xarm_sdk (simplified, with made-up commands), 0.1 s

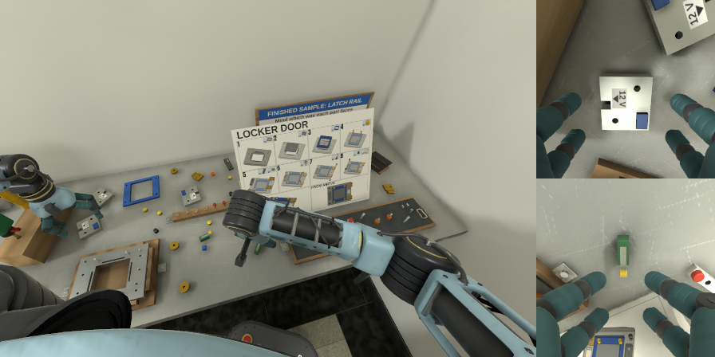R 362 107 59, 26 -2 -97, 8 100 0, 32, tips 19 -24 131, 19 24 131, -19 24 131, -19 -24 131. L 278 634 50, 0 0 -100, 80 -60 0, 75, tips 18 46 131, 19 -46 131, -19 -45 131, -19 46 131. Base. Camera 127 23 609, 61 16 -77, 25 -97 0
right.set_servo_cartesian([362.5, 107.3, 58.7, -180.0, 15.1, 175.5])
right.set_gripper_position(241)
right.move_thumb(18.9, -23.9, 130.6)
right.move_index(18.6, 23.9, 131.1)
right.move_middle(-18.6, 23.8, 131.0)
right.move_ring(-18.6, -23.7, 130.8)
left.set_servo_cartesian([278.0, 633.8, 50.4, -179.9, 0.0, 52.9])
left.set_gripper_position(570)
left.move_thumb(18.3, 45.6, 131.0)
left.move_index(18.6, -45.5, 131.1)
left.move_middle(-18.6, -45.4, 130.8)
left.move_ring(-18.6, 45.6, 131.3)
base.move(0.0, 0.0, 0.0)

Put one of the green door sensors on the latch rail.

right.set_servo_cartesian([362.0, 105.9, 58.1, -180.0, 15.1, 175.5])
right.set_gripper_position(244)
right.move_index(18.6, 24.4, 130.8)
right.move_middle(-18.6, 24.0, 131.0)
right.move_ring(-18.6, -24.3, 130.8)
left.set_servo_cartesian([278.7, 631.8, 50.3, -179.9, 0.0, 52.9])
left.set_gripper_position(575)
left.move_thumb(18.3, 45.2, 130.9)
left.move_index(18.6, -45.9, 131.1)
left.move_middle(-18.6, -45.5, 131.0)
left.move_ring(-18.6, 46.5, 131.0)
base.move(0.0, 0.1, 0.0)
